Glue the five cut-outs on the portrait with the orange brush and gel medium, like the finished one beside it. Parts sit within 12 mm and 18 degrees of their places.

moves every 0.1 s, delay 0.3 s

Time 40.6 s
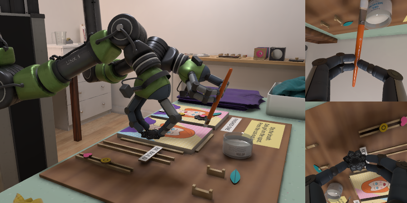C515 R503556398501600500424500565038t500473629i512528631m488528631e410532420 L538539418550540423584500555003t500511627i512490630m488490630e445534519

L483516509
L491521505499499499500
L496521502
L498517501
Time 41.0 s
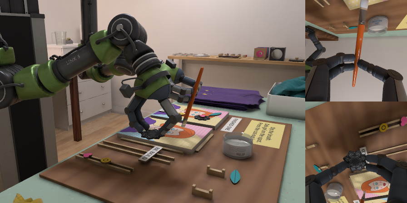C515 R503556398501600500424500565038t500473629i512528631m488528631e410532420 L528540423555535424581500559003t500511628i512490630m488490630e439533529

L499510500
L499504500
L499495500
L499488500
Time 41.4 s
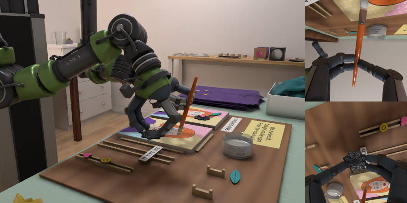C515 R503556398501600500424500565038t500473629i512528631m488528631e410532420 L527547424556534424581500559003t500511628i512490630m488490630e439533531

L499483500
L499482500
L499487500
hold
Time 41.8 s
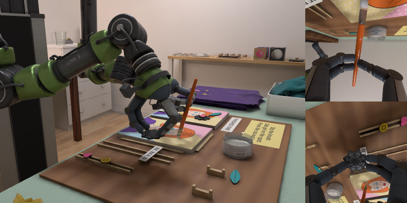C515 R503556398501600500424500565038t500473629i512528631m488528631e410532420 L527546424556534424581500559003t500511628i512490630m488490630e439533531

hold
Rt500510497
hold
L499499501
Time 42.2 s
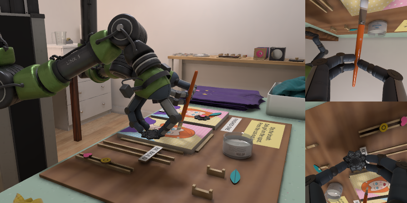C515 R503556398501600500424500565038t500473629i512528631m488528631e410532420 L527542424556534424581500559003t500511628i512490630m488490630e439533530

R501500503 L501498504
R504501509500502500500 L505497510
R509504520500503500500 L512496521
R516507533500506500500 L519495534
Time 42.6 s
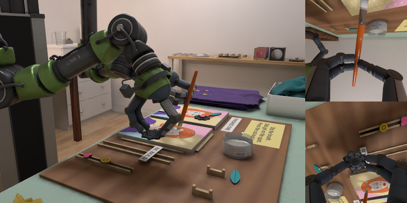C515 R503556398501600500424500565038t500472630i512527631m488527631e410532420 L527542424556534424581500559003t500511628i512490630m488490630e439533530

R522511544500507500500 L526493545
R527513553500509500500 L531491553
R529514557500510500500 L532490556
R529513556500510500500 L531491555
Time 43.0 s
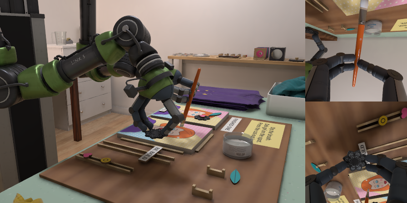C515 R508558407500600500427500569038t500472630i512527631m488527631e413531422 L533540434555534424581500559003t500511628i512490630m488490630e434532533

R525512549500509500500 L526491547
R519511539500507500500 L520493535
R512514527 L512495522
R506518515501502500500 L506497511
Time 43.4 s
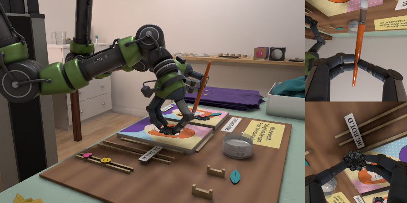C515 R517563424500600500435500576038t500472630i512527631m488527631e423528427 L542538450555534424581500559003t500511628i512490630m488490630e427531531

R502520506
R501518502
R500513500
R499507500
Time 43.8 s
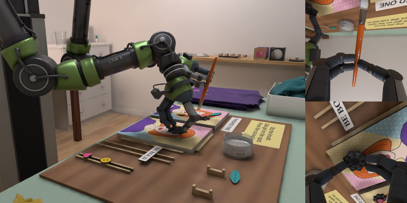C515 R521568433499600500439500579038t500472630i512527631m488527631e427526430 L547536457555534424581500559003t500511628i512490630m488490630e426531528

hold
hold
hold
hold
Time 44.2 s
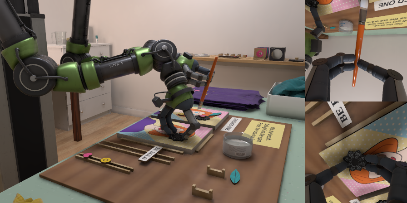C515 R521572433500600500439500579038t500472630i512528631m488527631e427526430 L547536457556534424581500559003t500511628i512490630m488490630e426531528

L499500499
Lt500493498i500512491m500511492
hold
hold
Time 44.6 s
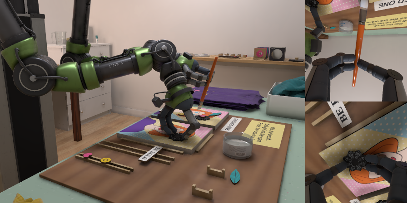C515 R521572433500600500439500579038t500472630i512528631m488527631e427527430 L547536457556534424581500559003t500511628i512490630m488490630e426531528

Rt500508497i500494498m500493497
R498500500t500503499i500498499m500498499 Lt500491496
R498499500t500499500i500501500m500501500
R499498499t500498500i500502500m500502500
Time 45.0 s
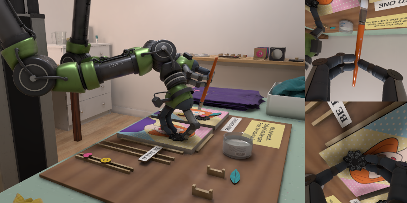C515 R521572433500600500439500579038t500472629i512528631m488528631e427527430 L547537457556534424581500559004t500512629i512491630m488491630e426531528

R499494499t500496500i500504500m500504500
R501490497t500495501i500505501m500505501
R505490492t500495502i500504502m500504502
R510494486
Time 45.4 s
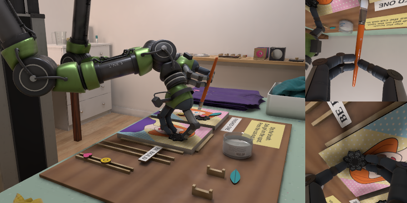C515 R521572433500600500439500579042t500470629i512529631m488529631e427527430 L547537457556534424581500559004t500511629i512490630m488491630e426531528

R513499483
R513502483
R509506488
R504509494
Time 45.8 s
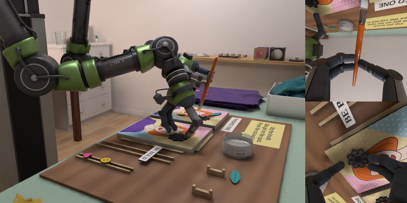C515 R524569430500600500439499579050t500466631i512533633m488533633e429525429 L547537457556534424581500559004t500511629i512490630m488491630e426531528

R500508498
hold
hold
R498502499 L498499499
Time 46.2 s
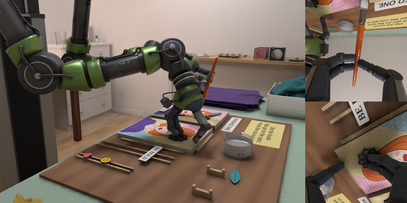C515 R527571426499600500439499579051t500466631i512533632m488533632e431525428 L547537457556534424581500559004t500511629i512490630m488491630e426531528

R498496499 L492499498
R497489499i500501501m500501501 L483500498
R492482497 L468501497
R485478494499498499500 L454501495
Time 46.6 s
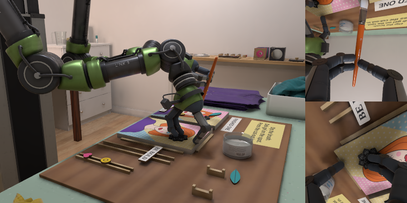C515 R527571426499600501439499579050t500466631i512533632m488533632e431525428 L547536457556534424581500559004t500511629i512490630m488491630e426531529

R475482488500496499500 L442502494
R465489483500494500500 L435503493
R454494477500492500500 L433503492
R446496472500490500500 L433502492500501500500
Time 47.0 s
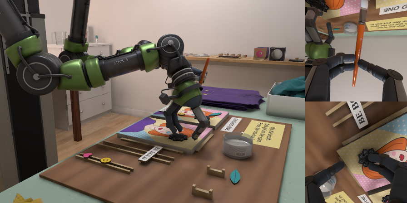C515 R524566425500600500438500578051t500466631i512534633m488534633e428526427 L536537456556534424581500559004t500511629i512490630m488491630e419528538

R441496469500489500500 L437501493
R439496469500489500500 L442502494
R438496469500489501500 L454503495
R439497470500489501500 L465507496
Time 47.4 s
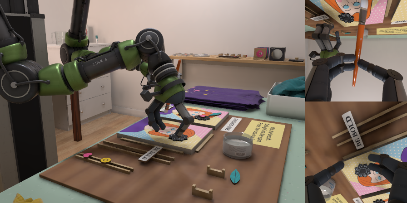C515 R507564416500600500429500571051t500466631i512534633m488534633e411532423 L511538453555535424581500559004t500511629i512490630m488491630e421521559

R443497471500490500500 L479515498
R449497475499491500500 L488521498
R461497481499493500500 L495522499
R473498487499495500500 L498518500
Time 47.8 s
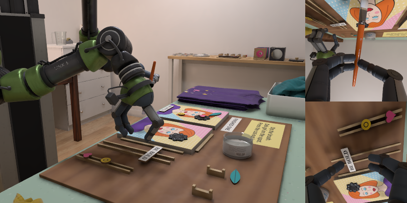C515 R489563407500600501422499562051t500466631i512534633m488534633e391534422 L499540452555534424581500559004t500511629i512490630m488491630e436519568

R485499492 L499511500
R492500496 L500504500
L500495500
L499488500
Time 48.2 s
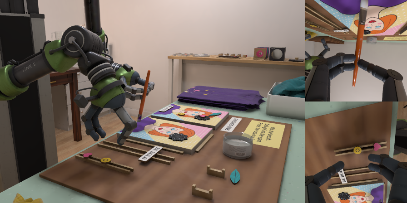C515 R476562400501600500417500556051t500466631i512534633m488534633e380533424 L497547452555534424581500559004t500511629i512490630m488491630e437519568

L499483500
L499483500
L500487500
hold
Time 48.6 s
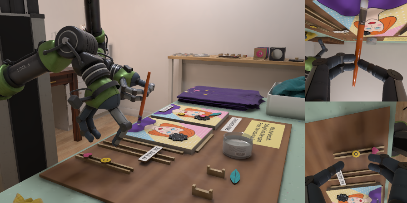C515 R475562400500600500417500556051t500466631i512534633m488534633e379533424 L497545452555534424581500559004t500511629i512490630m488491630e437519568

hold
hold
L499500500
hold
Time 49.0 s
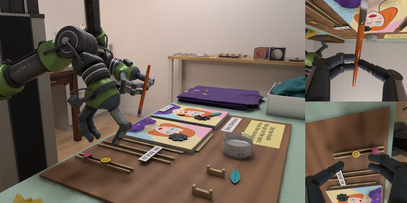C515 R475562400500600500417500556051t500466631i512534633m488534633e379533424 L497541452555535424581500559004t500511629i512490630m488491630e437519568

R499502500t500505498i500492497m500492497 L501500496
R500507500i500490497m500490497 L506500490
R500515500i500496498m500496498 L513500479
R500524500t500506500i500496500m500496500 L521501467
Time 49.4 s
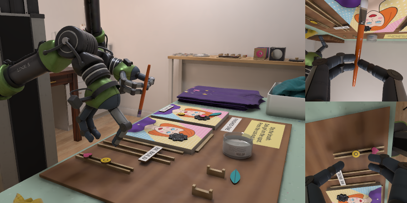C515 R475562400500600500417500556049t500467631i512532632m488532632e379533424 L497541451555534424581500559004t500511629i512490630m488491630e437519568

R500526500t500505500 L526500461
R500524500t500501500i500499500m500499500 L526501461
R500518500t500504498i500495499m500495499 L521504469
R500513500t500501500i500499500m500499500 L514509479
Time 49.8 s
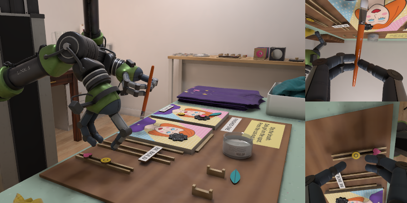C515 R475569400500600500417500556034t500474630i512525631m488525631e378533425 L503542442555534424581500559004t500511629i512490630m488491630e435525557

R499509500 L507513489
L503515496
L500513499
hold
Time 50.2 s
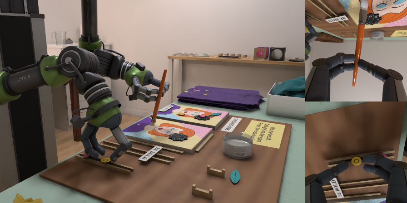C515 R475574400500600500417500556030t500475629i512523630m488523630e377533425 L509544434555534424581500559004t500511629i512490630m488491630e436529547

L499500500
Rt500501500 L499491500
L499485500
L499482500
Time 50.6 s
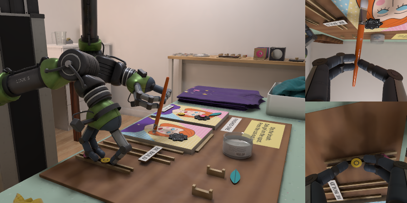C515 R475575400500600500417500556031t500475630i512523631m488523631e377533425 L510548433555534424581500559004t500511629i512490630m488491630e436529547

L499484501
hold
hold
hold
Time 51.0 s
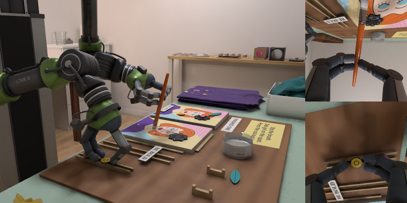C515 R475575400500600500417500556031t500475629i512523631m488523631e377533425 L510543433555535424581500559004t500511629i512490630m488491630e436529546

hold
hold
R500500501t500504500i500496500m500496500 L506499496
R500501501t500505500i500495500m500495500 L514499492
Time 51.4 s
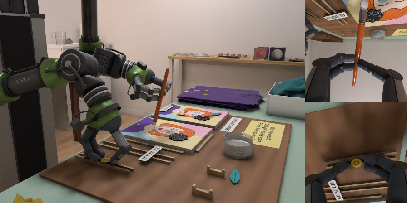C515 R475575400500600500417500556031t500476629i512523631m488523631e377533425 L510542433555534424581500559004t500511629i512490630m488491630e436529546

Rt500505500i500495500m500495500 L526498485
Rt500505500i500495500m500495500 L535498481499499500500
Rt500505500i500495500m500495500 L538498479
Rt500505500i500495500m500495500 L534499481
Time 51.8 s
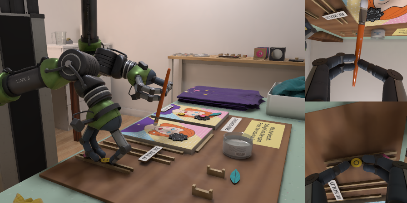C515 R475575400500600500417501556022t500480629i512519631m488519631e377533425 L513541431555534424581500559004t500511629i512490630m488491630e436530542

Rt500505500i500495500m500495500 L524505487
Rt500501500i500499500m500499500 L514511493
Rt500503498i500497498m500497498 L506515497
Rt500506496i500495497m500496497 L502513499
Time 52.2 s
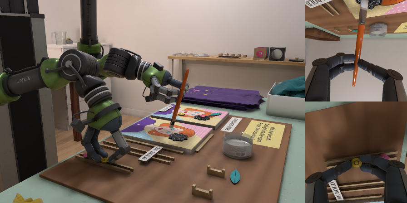C515 R475575400500600500417501556014t500484629i512515631m488515631e377533425 L524541425555534424581500559004t500511629i512490630m488491630e439533531

R499499500t500503498i500497498m500498498 L500509500
R499496500 L499503501
R499494500m500498499 L499495501
R499491500t500503499i500497499m500497499 L499487501
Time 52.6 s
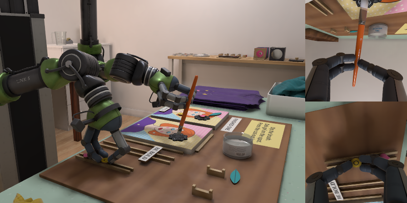C515 R475575400500600500417500556012t500485628i512515631m488514631e377533425 L527546423556534424581500559004t500511629i512490630m488491630e439533530

R499484501t500504498 L502483503
R499478501t500505498i500497499 L507484506
R500477501i500496498m500496498 L515489512
R500481500t500506497i500495498 L522496516
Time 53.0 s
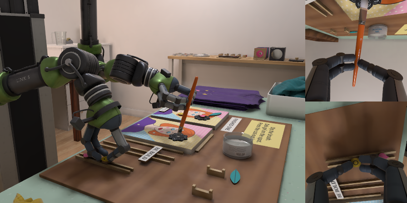C515 R475573400500600500417500556012t500485628i512514630m488514630e377533425 L527544424556534424581500559004t500511629i512490630m488491630e439533530

R499488500t500507496m500495498 L526500519
Ri500494497 L525504519
R499498501500500501500 L519508514t500491495m500510493
Rt500508495i500493496m500494497 L512513509
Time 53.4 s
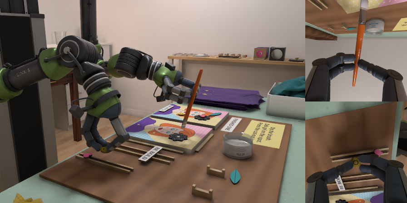C515 R475565400500600500417500556011t500485628i512514631m488514630e379533425 L534541428555534424581500559004t500511629i512490630m488491630e438533529

L505515505
L502515502
R499499500
L499504501
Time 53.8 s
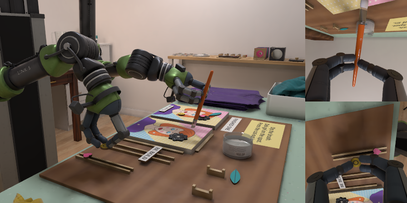C515 R475565400500600500417500556011t500486628i512514631m488514630e379533424 L539544432555534424581500559004t500511628i512490630m488491630e437533528

L499494501
L498488501
L499483501
L499482500
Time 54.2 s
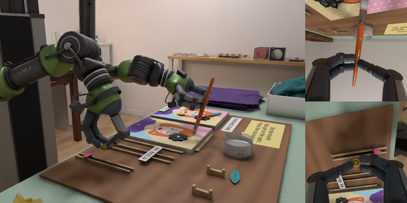C515 R475565400499600500417500556011t500486628i512514631m488514630e379533424 L539547432556534424581500559004t500511628i512490630m488490630e437533528

Rt500509494m500493497 L499487500
hold
hold
hold
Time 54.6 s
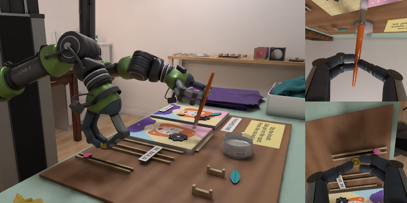C515 R475565400499600500417500556011t500486628i512514631m488514630e379533424 L539542432556534424581500559004t500511628i512490630m488490630e437533528

hold
hold
L500499501
L500498502
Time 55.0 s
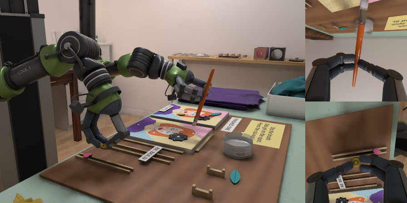C515 R475565400499600500417500556011t500486628i512514631m488514631e379533424 L539542432556534424581500559004t500511628i512490630m488490630e437533528

hold
hold
hold
R503500507 L501495500501501500500
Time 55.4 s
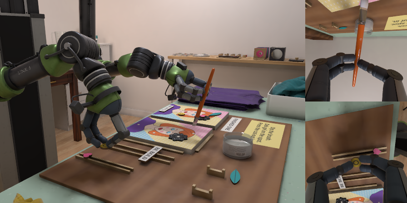C515 R475565400499600500417500556011t500486628i512514631m488514631e379533424 L539541432556534424581500559004t500511628i512490630m488491630e437533528

R509500514 L505492500503502501500
R517499527 L515492499506505504500
R525499538 L524496498509507506500
R532499548 L532500497513510508500
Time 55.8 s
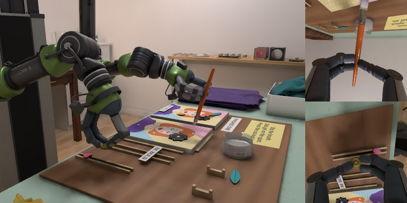C515 R476565401499600500417500556011t500486628i512514631m488514631e380533424 L540540432555535424581500559004t500511628i512490630m488490630e437533527

R536500554 L536503497516513509500
R537499557 L538504496517514509500
R537499557501499499500 L537505497518515509500
R535499555 L535505497519515508500
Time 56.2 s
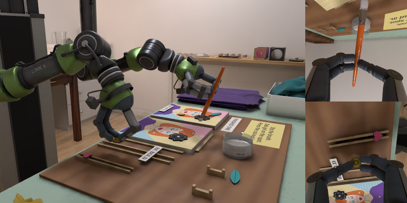C515 R484565413499600499417500556011t500486628i512514631m488514631e389534422 L548540431546546424586500552004t500511628i512490630m488490630e446534518

R532499550 L534505497519515507500
R526501541 L532507497520515506500
R519504530 L531508498520514505500
R511511518 L530509499520514505500
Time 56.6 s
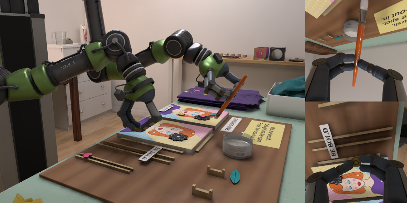C515 R498565434500600500416500555011t500486628i512514631m488514631e403533425 L562543430525568431594500534004t500511628i512490630m488490630e462532507

R505517509 L528509500520514504500
R501518503 L527510501520514503500
R499516501 L526511502520514502500
L526511504520514501500
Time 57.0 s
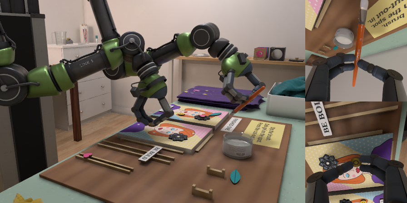C515 R504567442500600500416500555011t500486628i512514631m488514631e409532428 L571546430512582443598500520004t500511628i512490630m488490630e478526499

R499504500 L525512505520514500500
L524512507520514499500
L523512508520514499500
L523512510520514498500
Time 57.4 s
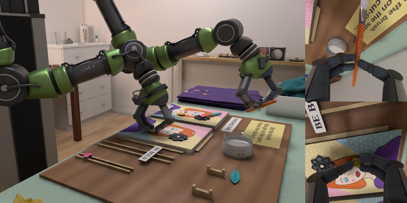C515 R504572442500600500416500555011t500486628i512514631m488514631e408532427 L580551431501593463600500503004t500511628i512490630m488490630e490519492

L522514511519514497500
L519518510516512497500
L514523508512509497500
L508530505508505498500
